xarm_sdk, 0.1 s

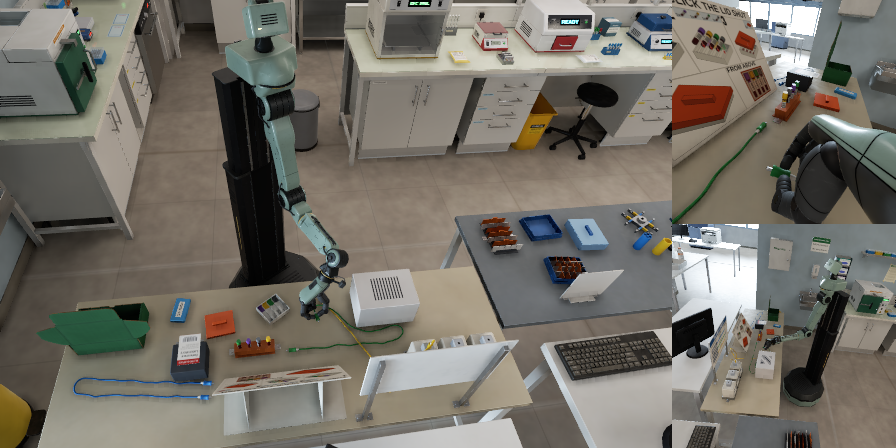R 578 -209 45, 42 -14 -90, -44 -90 -7, 2, tips 20 38 129, 25 64 132, 8 54 76, -14 52 68. Base. Camera 1199 -777 1571, -46 47 -75, 66 74 6
arm.set_servo_cartesian([578.0, -209.2, 45.2, -175.7, -25.7, -28.1])
arm.set_gripper_position(17)
arm.move_thumb(20.1, 37.5, 129.0)
arm.move_index(24.8, 64.1, 132.1)
arm.move_middle(8.2, 53.8, 75.6)
arm.move_ring(-14.2, 52.1, 67.6)
base.move(0.0, 0.0, 0.0)

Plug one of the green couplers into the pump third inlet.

arm.set_servo_cartesian([577.4, -209.7, 20.6, -179.2, -24.3, -23.8])
arm.set_gripper_position(0)
arm.move_thumb(23.2, 56.4, 119.1)
arm.move_index(29.1, 44.6, 118.6)
arm.move_middle(8.2, 53.8, 75.7)
arm.move_ring(-14.2, 52.1, 67.7)
